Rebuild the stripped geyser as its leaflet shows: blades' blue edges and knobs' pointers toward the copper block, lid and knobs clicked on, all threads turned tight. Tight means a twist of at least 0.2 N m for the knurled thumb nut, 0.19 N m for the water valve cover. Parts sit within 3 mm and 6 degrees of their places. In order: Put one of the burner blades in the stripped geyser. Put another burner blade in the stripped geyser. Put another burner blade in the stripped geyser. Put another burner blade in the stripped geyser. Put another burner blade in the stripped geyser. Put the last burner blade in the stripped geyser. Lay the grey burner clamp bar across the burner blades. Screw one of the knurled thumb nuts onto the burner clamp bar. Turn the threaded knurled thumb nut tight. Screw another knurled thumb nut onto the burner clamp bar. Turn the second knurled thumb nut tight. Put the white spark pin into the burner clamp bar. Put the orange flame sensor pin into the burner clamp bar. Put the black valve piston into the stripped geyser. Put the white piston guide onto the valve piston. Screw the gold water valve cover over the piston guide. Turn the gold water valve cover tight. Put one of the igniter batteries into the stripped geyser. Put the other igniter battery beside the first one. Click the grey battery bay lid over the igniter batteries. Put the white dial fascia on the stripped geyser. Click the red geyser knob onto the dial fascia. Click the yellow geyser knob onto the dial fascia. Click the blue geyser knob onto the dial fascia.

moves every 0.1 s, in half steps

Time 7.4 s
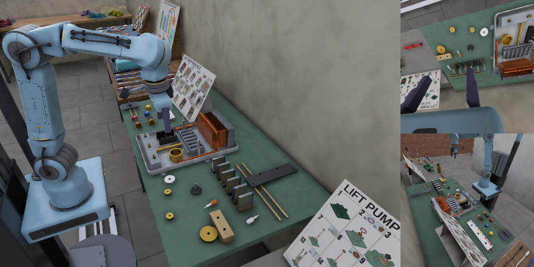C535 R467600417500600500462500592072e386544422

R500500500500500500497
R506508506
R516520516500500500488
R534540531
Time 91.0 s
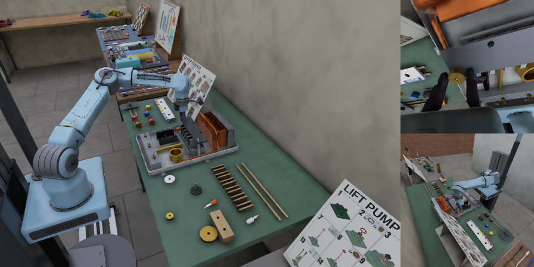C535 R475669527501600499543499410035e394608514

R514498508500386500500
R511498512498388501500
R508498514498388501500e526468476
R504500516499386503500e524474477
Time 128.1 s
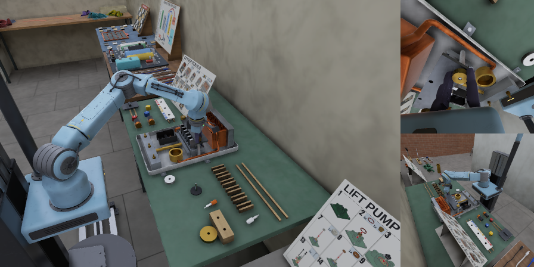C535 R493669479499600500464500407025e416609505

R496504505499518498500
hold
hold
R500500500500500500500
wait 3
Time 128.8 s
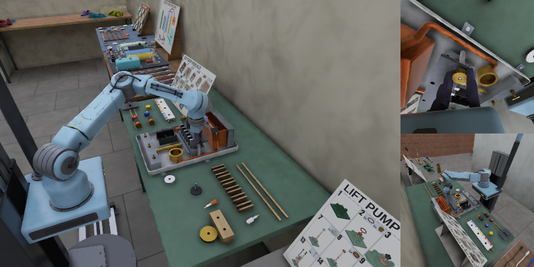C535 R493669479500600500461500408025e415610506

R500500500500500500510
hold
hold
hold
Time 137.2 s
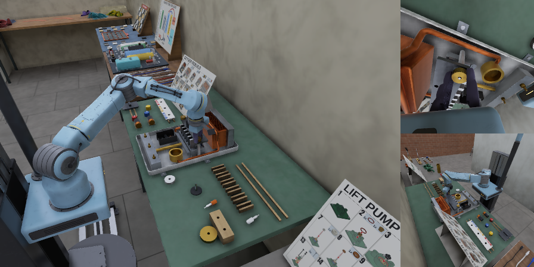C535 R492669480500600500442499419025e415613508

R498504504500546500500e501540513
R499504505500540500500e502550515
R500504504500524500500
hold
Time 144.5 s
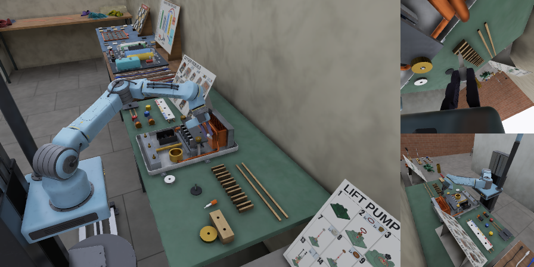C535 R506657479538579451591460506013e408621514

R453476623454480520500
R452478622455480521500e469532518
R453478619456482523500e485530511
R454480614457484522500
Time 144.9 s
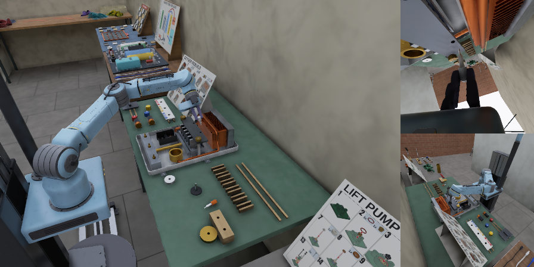C535 R496651506535565432594482530013e400628518

R461484601462488522500
R471502579471490519500
R482524549482494513500
R492534523490498506500
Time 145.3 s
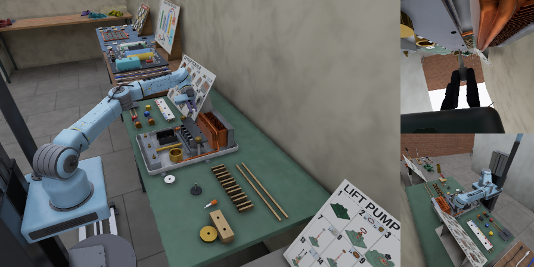C535 R490653521532554422593499538013e404631517

R499530507
R500516500
R500508500
hold
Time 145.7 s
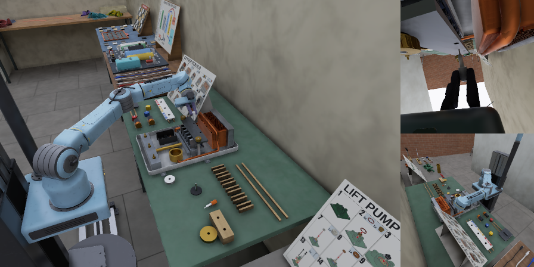C535 R490656521532554422593499538013e405634517

hold
hold
R498508501501500502500
R497516502
R497524502
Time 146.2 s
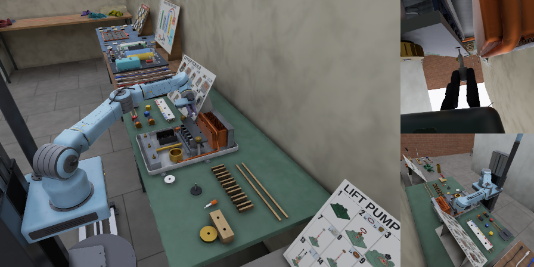C535 R490659521532554422593500538013e404635518

R498528501
R498530501
R500530500
R499532503
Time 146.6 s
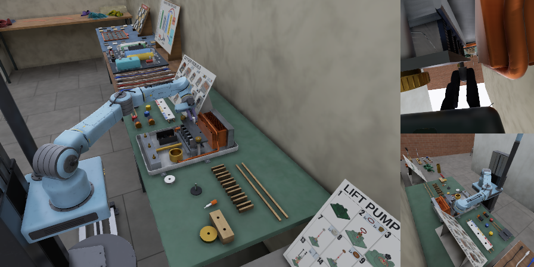C535 R490665521532554422593500538013e404638518

R498520501
R498510501
R499504503
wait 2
R502504503501500502510
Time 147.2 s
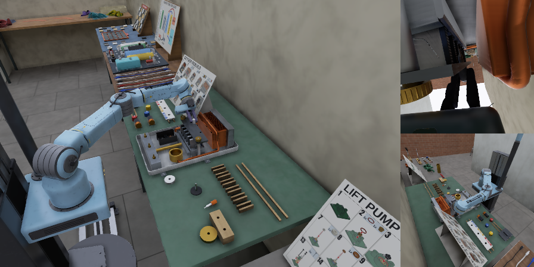C535 R490667521532554422593500538013e404640518

R505500504501500502509
R504482502
R503458494501498502500
R508438470501492518500
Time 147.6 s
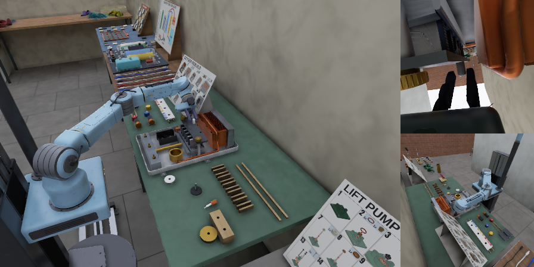C535 R490663521532555423592501538022e405637518

R515430441500488537500e500434488
R521458407501480555500
R525498387504474567500
R528520376507470572500
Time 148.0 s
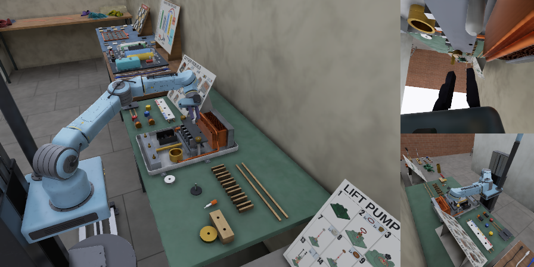C535 R494655503519566427579533551022e407622514

R528524376508466571503
R527526378510464570500
R526528379514464568500
R526532379518462568500e580458427
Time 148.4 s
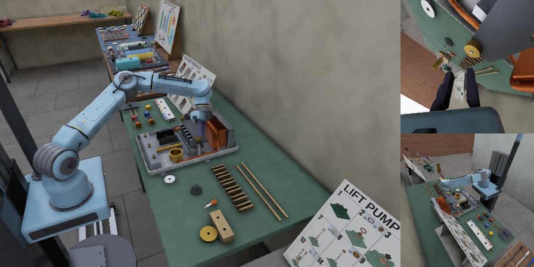C535 R500661475498577436536560571025e420607502

R527532381521460566500e583470420
R527536381524460562500
R527538381525462560500
R527540381529460559500
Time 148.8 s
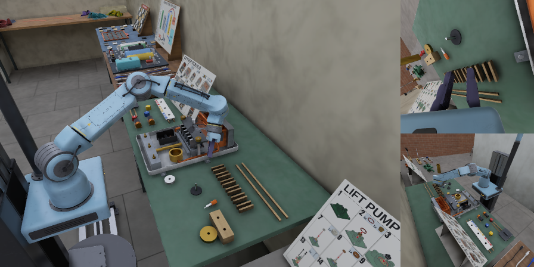C535 R505668449477582447484551585025e439603483

R526542384533460557500
R522540393534462552500
R521538403533466546500
R517530421527474535500
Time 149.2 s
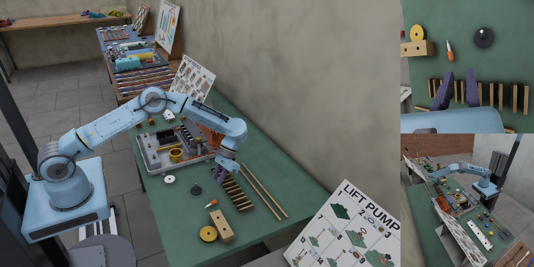C535 R510677426457580458446515583025e456608459

R511524443519482526500
R500518468510490513500
R494514485e503508501
R494510494e499504505
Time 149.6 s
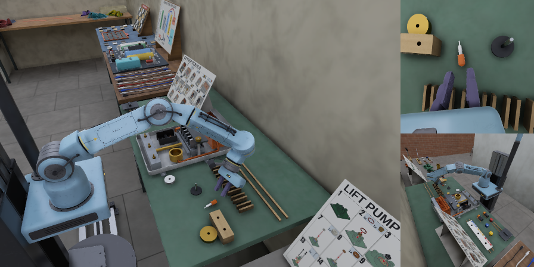C535 R511682417451578462438500579025e461613451

R499506498500500500500e499502503
hold
hold
hold
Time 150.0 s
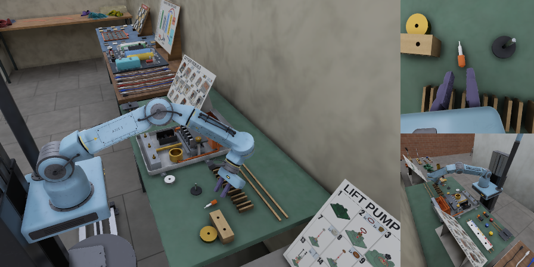C535 R511682417451578462438500579025e461613451

hold
R493508495500504500500
R487516489498506501500
R482524485498506501500
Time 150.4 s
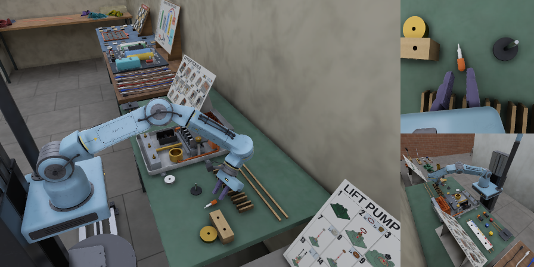C535 R509685415450578463441500580025e461613451

R483528482498506501500
R486526483
R490520487500500500475
R496510493
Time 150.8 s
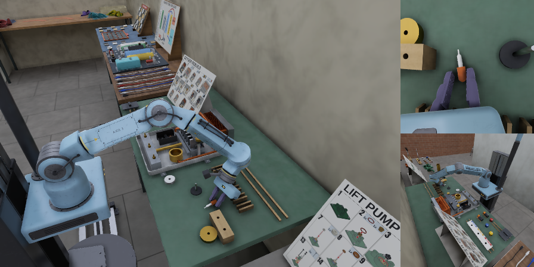C535 R506690412449578463442500581023e462614451

R500502496
R501500497
hold
hold
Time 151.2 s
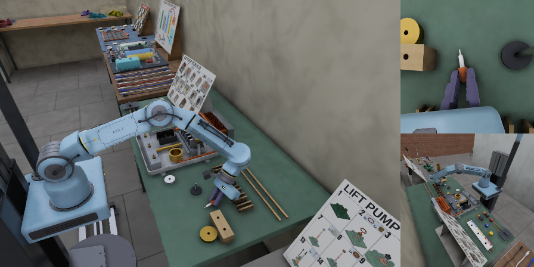C535 R506690412449578463442500581013e462614450

hold
hold
R499484507504498500500
R497464523513496499500
R491446558533488497500
